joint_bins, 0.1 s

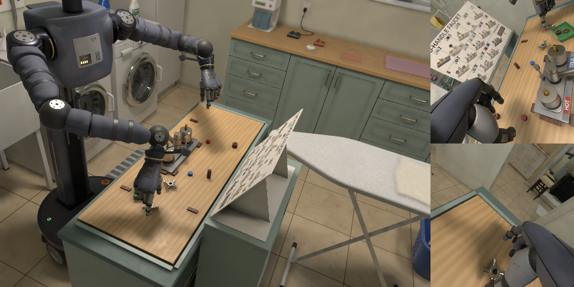R joints 74 23 -89 65 -134 91 -63, 665 -225 919, 4 5 -100, 35 -94 -3, 58, tips 15 -4 125, 15 96 125, 6 44 74, -10 41 66, -21 39 59. L joints 50 60 -42 112 71 -71 9, 529 250 1054, 0 0 -100, -84 55 0, 30, tips 15 -16 125, 15 -78 126, 6 -43 74, -10 -40 66, -22 -39 59. Torso joints 762. Base. Camera 1205 -856 1774, -39 72 -58, 83 55 12

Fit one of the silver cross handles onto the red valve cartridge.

127 137 126 142 122 118 129 113 128 131 128 128 124 128 128 128 128 128 128 128 128 128 128 128 128 128 128 128 128 128 80 128 128 128 128 128 128 128 128 128 128 128 128 128 128 128 128 128 128 128
